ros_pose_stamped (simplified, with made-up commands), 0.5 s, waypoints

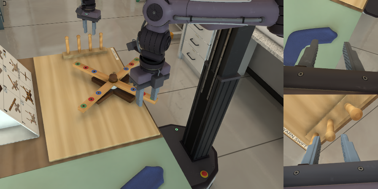R 456 -421 963, 0 0 -100, 78 -62 0, 36. L 443 301 1120, 0 0 -100, -97 -24 0, 44. Base. Camera 724 844 1674, -33 -68 -66, -93 36 9
right_pose: {position: {x: 0.4556, y: -0.4205, z: 0.9634}, orientation: {x: -0.900, y: -0.435, z: -0.001, w: 0.001}}
right_gripper: {position: 0.0359}
left_pose: {position: {x: 0.4426, y: 0.3009, z: 1.1201}, orientation: {x: 0.786, y: -0.618, z: 0.001, w: 0.002}}
left_gripper: {position: 0.0442}
base: {forward: 0.0000, left: 0.0000, turn_left: 0.000}

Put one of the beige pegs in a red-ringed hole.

right_pose: {position: {x: 0.4570, y: -0.4181, z: 0.9280}, orientation: {x: -0.900, y: -0.435, z: 0.000, w: 0.002}}
right_gripper: {position: 0.0000}
left_pose: {position: {x: 0.4428, y: 0.3011, z: 1.1200}, orientation: {x: 0.786, y: -0.618, z: 0.001, w: 0.003}}
